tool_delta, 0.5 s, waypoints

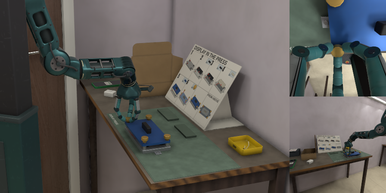R -53 674 1614, -2 100 0, -22 -1 -98, 19, tips 0 -18 151, 15 9 151, -15 9 152. Base. Camera 731, 1 34 94, 100 -2 0

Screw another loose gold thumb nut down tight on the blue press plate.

R500500499502502569485t500517491i480487487m520487486 B500500500
